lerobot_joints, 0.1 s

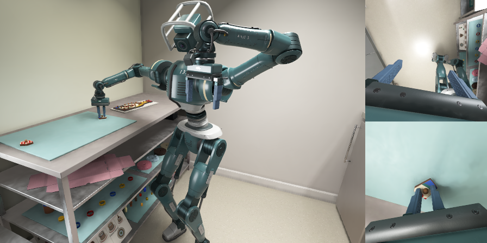R joints 80 98 -97 93 -90 73 -63, 310 -583 892, -1 0 -100, 85 -53 0, 22. L joints 9 120 11 114 126 -95 27, 318 375 1180, 0 0 -100, 0 -100 0, 110. Torso joints 414. Base. Camera 801 833 1335, -62 -71 -32, -76 65 3
{"right_j1.pos": 79.7, "right_j2.pos": 97.8, "right_j3.pos": -97.3, "right_j4.pos": 93.1, "right_j5.pos": -89.7, "right_j6.pos": 72.8, "right_j7.pos": -62.8, "right_grip.pos": 20, "left_j1.pos": 8.9, "left_j2.pos": 120.4, "left_j3.pos": 11.5, "left_j4.pos": 114.4, "left_j5.pos": 126.1, "left_j6.pos": -94.9, "left_j7.pos": 26.8, "left_grip.pos": 100, "t1.pos": 413.5, "forward.pos": 0.0, "left.pos": 0.0, "turn_left.pos": 0.0}

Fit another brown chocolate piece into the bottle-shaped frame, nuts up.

{"right_j1.pos": 79.7, "right_j2.pos": 97.8, "right_j3.pos": -97.3, "right_j4.pos": 93.1, "right_j5.pos": -89.7, "right_j6.pos": 72.8, "right_j7.pos": -62.8, "right_grip.pos": 9, "left_j1.pos": 8.9, "left_j2.pos": 120.4, "left_j3.pos": 11.5, "left_j4.pos": 114.4, "left_j5.pos": 126.1, "left_j6.pos": -94.9, "left_j7.pos": 26.8, "left_grip.pos": 100, "t1.pos": 413.5, "forward.pos": 0.2, "left.pos": 0.1, "turn_left.pos": 0.0}
